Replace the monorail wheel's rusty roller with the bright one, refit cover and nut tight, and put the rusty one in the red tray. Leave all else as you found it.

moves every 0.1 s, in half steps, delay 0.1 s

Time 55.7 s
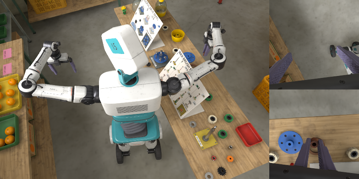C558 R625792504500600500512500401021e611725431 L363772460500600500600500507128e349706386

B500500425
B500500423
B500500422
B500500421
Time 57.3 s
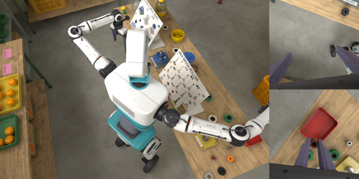C558 R672792360500600500435500424021e608725321 L460772522500600500573500432128e397706482

R501500504 L498500501 B500500493
hold
hold
hold
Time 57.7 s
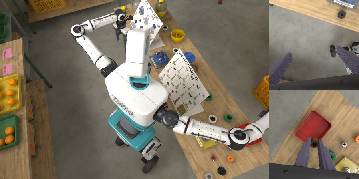C558 R671792356500600500433500426021e606724318 L464772522500600500571500430128e399706484

hold
R500510500
R502526499
R504548499
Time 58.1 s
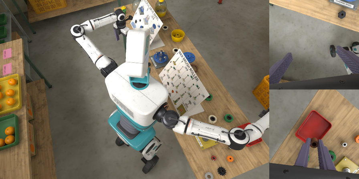C558 R671792356500600500433500426021e607725318 L464772522500600500571500430128e399706484

R504564499
R504574499
R504576499
R504574499
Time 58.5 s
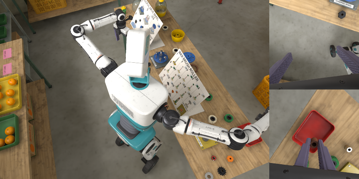C558 R672806356500600500433500426021e607729319 L464772522500600500571500430128e399706484

R502570499
R500556500
R500538500
R500522500
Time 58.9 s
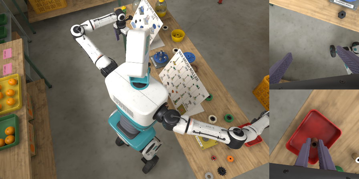C558 R673821355500600500433500426021e608734322 L464772522500600500571500430128e399706484

R500512500500500500519
hold
hold
R500502500
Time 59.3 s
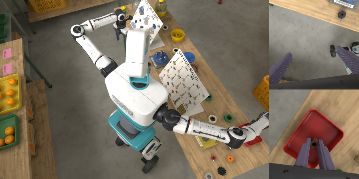C558 R673824355500600500433500426022e609735323 L464772522500600500571500430128e399706484

hold
hold
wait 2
R500490500
R500480500
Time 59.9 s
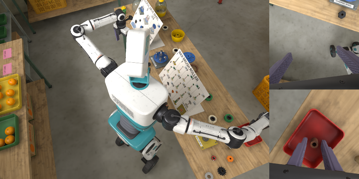C558 R673825355500600500433500426040e609735323 L464772522500600500571500430128e399706484

R500464500
R495452498500500500506
R483448489500502500500
R468454479500506500500
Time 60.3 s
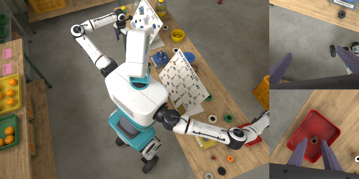C558 R672817355500600500433500426040e608732320 L464772522500600500571500430128e399706484

R446466466500510500500
R429478452500512500500
R417490444501514502500
R412500441501516502500
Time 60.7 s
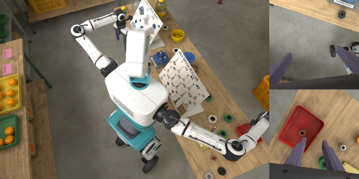C558 R661809348501600500428501430046e600731304 L464772522500600500571500430128e399706484

R419510447501516502500
R430518456499514503500e445524449
R451520468499510503500
R471514483501506502500
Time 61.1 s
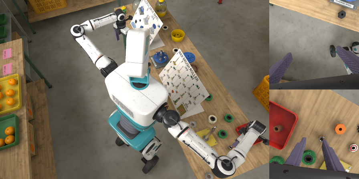C558 R644811336501600500421501439046e586736288 L464772522500600500571500430128e399706484

R486506490
R497502497499502503500
hold
hold
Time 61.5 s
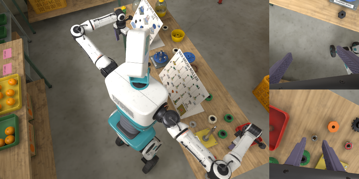C558 R640813334500600500419500442046e583738285 L464772522500600500571500430128e399706484

R498508501500500500494
R497518499
R499530498
R500538500
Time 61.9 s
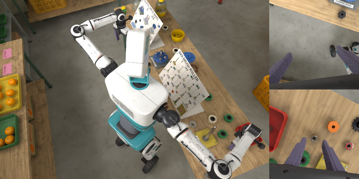C558 R639815334500600500419500442042e583738285 L464772522500600500571500430128e399706484

R500542500
R500538500
R500526500
R500514500
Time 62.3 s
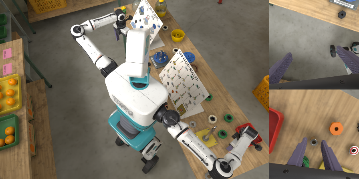C558 R639823334500600499419499442040e584737286 L464772522500600500571500430128e399706484

R500506500
R500502500
hold
R500500500500500500470
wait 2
R500502500
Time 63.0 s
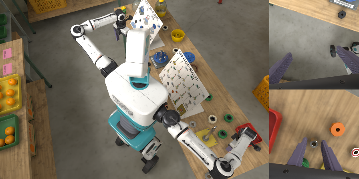C558 R639825334500600500419500442040e585737287 L464772522500600500571500430128e399706484

hold
hold
hold
hold
R500488500
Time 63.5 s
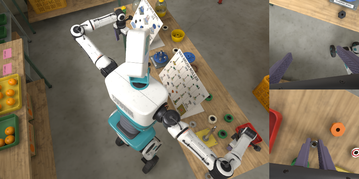C558 R640825334500600500419500442021e585737287 L464772522500600500571500430128e399706484

R500474500
R502454506500498500500
R507436514
R521428535500494500500
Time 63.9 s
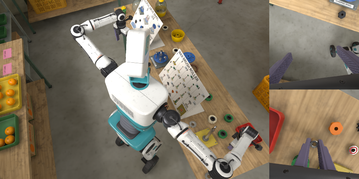C558 R640820334500600500419500441021e584737286 L464772522500600500571500430128e399706484

R533428559500488500500
R544432578500484500500
R549432589500484500500
R549434589500484500500e559464581
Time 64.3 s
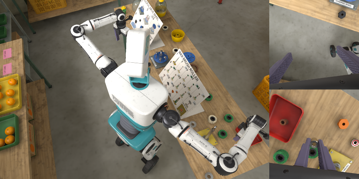C558 R646804346500600500424500435021e592734294 L464772522500600500571500430128e399706484

R545440582500484500500e551462580
R536456562499488498500e534470562
R522472539501492497500
R510486518
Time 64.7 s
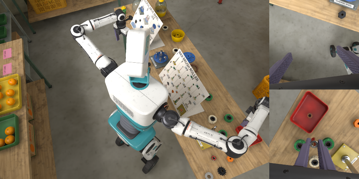C558 R656791363499600499432499427021e603726310 L464772522500600500571500430128e399706484

hold
hold
hold
B500500502
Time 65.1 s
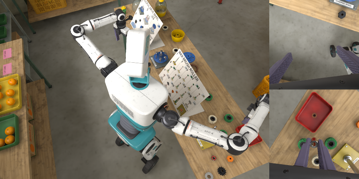C558 R657789366500600500433500426021e604725312 L464772522500600500571500430128e399706484

B500500508
B500500518
B500500527
R499498503498500501500 L498500501 B500500535
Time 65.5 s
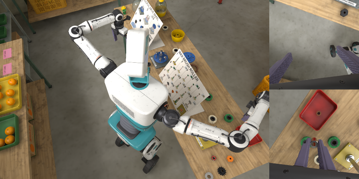C558 R658790372500600501436500423021e606725315 L459772521500600500574500433128e397706482

L497500499 B500500543
R501500502 B500500551
B500500558
R499500503 L498500501 B500500564
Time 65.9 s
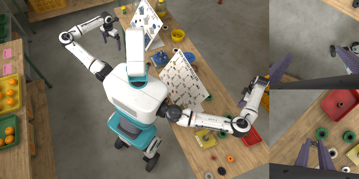C558 R657789397500600500447500415021e613725332 L439772516500600500583500444128e384706469

B500500569
B500500573
B500500576
R500498500 B500500578
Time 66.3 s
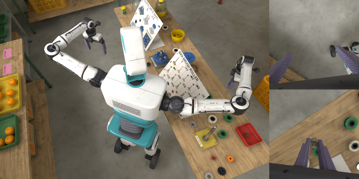C558 R649790435500600499467499406021e620725361 L410772504500600500593500463128e367706446

B500500580
R501498502502500499500 L499500498 B500500580
B500500578
R500500500 B500500576
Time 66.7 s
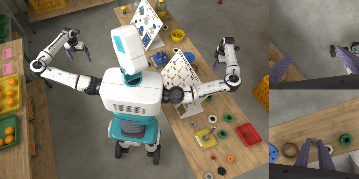C558 R630789474500600500491500400021e620725395 L381772482500600500599500487128e354707416

L500500500 B500500573
R499500498 B500500568
B500500563
B500500557
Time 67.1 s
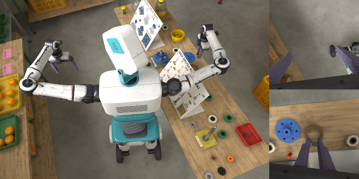C558 R605789504500600500513500401021e613725426 L361772457500600501600500509128e349707386

B500500551
R502500499 B500500543
L501500502 B500500535
B500500526
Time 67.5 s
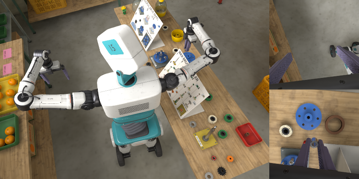C558 R586789521500600500528500404021e604725446 L351772438500600500597500524128e349707364

R502500499 B500500517
R504500499 L501500502 B500500508
hold
hold
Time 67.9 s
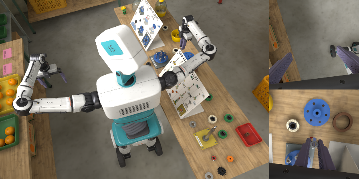C558 R580790525500600500532500405021e600725453 L349772433500600500596500528128e351706357

hold
hold
R485498499
R463496498
R433496495
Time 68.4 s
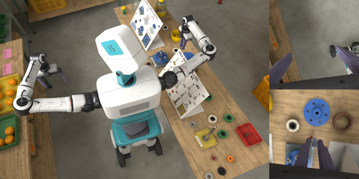C558 R579789525500600500532500405021e600725452 L349772433500600500596500528128e351706357

R407496494
R392496493
R384498493
R385504493501498502500e460482539
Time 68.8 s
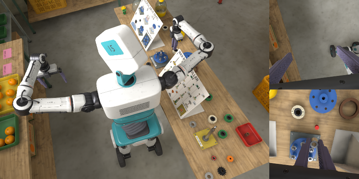C558 R560789524501600500532500405021e596724458 L349772433500600500596500528128e351706357

R392510493
R409520493
R428532495498498501500
R454540497
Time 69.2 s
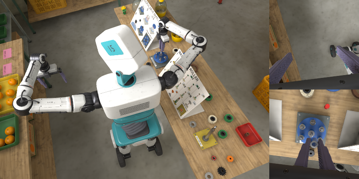C558 R536791522500600500533500406021e587721466 L349772433500600500596500528128e351706357

R474538498501500502500
R489530499
R498520501
R500510500
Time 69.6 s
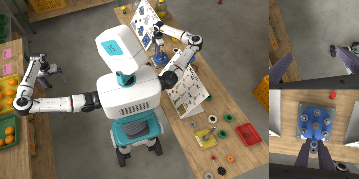C558 R529799522500600500533500406021e583724470 L349772433500600500596500528128e351706357

hold
hold
hold
R498500501
R496504501
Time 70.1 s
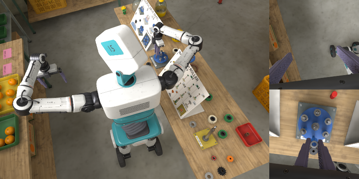C558 R529800522500600500534500406021e583724470 L349772433500600500596500528128e351706357

R496510501
R498514501
R498518501
R498520501
